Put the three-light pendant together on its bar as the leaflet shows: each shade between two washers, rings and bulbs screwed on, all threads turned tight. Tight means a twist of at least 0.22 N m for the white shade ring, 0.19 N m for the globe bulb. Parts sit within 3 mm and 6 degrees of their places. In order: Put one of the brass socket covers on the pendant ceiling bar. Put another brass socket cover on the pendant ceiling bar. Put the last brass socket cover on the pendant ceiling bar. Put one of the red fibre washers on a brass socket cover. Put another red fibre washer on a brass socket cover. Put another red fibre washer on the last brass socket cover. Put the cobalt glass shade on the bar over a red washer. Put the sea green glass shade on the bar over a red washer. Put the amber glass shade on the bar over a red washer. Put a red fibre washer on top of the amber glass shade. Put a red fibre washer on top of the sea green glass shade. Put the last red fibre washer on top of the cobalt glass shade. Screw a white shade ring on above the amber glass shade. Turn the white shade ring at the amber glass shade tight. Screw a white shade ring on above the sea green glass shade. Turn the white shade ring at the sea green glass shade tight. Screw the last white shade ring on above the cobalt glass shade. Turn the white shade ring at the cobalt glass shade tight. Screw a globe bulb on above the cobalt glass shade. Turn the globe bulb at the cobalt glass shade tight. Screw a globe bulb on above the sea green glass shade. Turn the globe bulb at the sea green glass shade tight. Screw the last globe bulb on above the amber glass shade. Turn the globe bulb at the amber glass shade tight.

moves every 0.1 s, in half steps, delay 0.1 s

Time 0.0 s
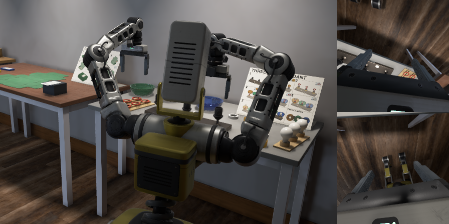C518 R549585573500600500593500462110e595545519 L465576627500600500407500538110e433551569

hold
R500496500 L500496500
R500488500e500488500 L500488500e500488500
R500476500e500474500 L500476500e498476500
R500466500e500464500 L500466500e498464500
R500456500e500460500 L500458500e502458500
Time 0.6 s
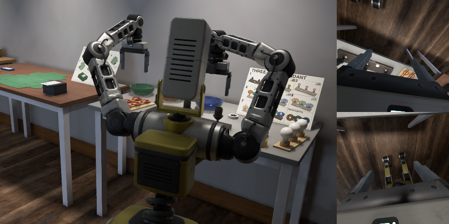C518 R549581573500600500593500462110e595542519 L465572627500600500407500538110e434548569

R500448500e498458500 L500448500e506454501
R500452500e498458500 L500450500e504456501
R500456500e498458500 L500454500e502458500
R500460500e500460500 L500460500e500460500
R500460500e500460500 L500462500e500460500
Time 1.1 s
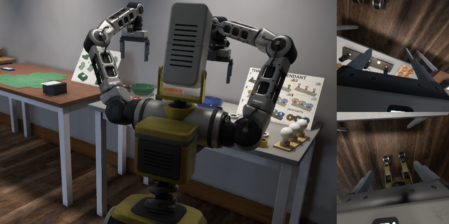C518 R549569573500600500593500462110e595531519 L465559627500600500407500538110e435537569

R500460500e500460500 L500460500e500460500
R500462500e500460500 L500460500e500460500
R500460500e500460500 L500460500e500460500
R500462500e500460500 L500462500e498460500
R500462500e500460500 L500462500e498460500
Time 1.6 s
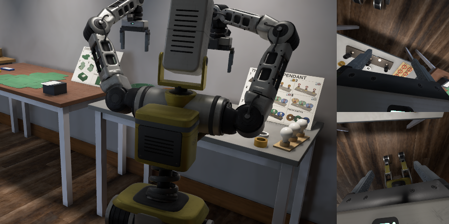C518 R549558573500600500593500462110e595520519 L465548627500600500407500538110e435526569

R500462500e500460500 L500462500e498460500
R500460500e500460500 L500460500e500460500
R500460500e500460500 L500460500e500460500
R500460500e500460500 L500460500e500460500
R500460500e500460500 L500460500e500460500
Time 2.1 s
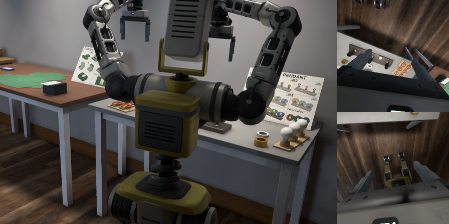C518 R549547573500600500593500462110e595509519 L465538627500600500407500538110e434515569

R500464500e502460500 L500464500e498460500
R500474500e504462501 L500474500e492464499
R500486500e504476501 L500486500e492478499
hold
hold
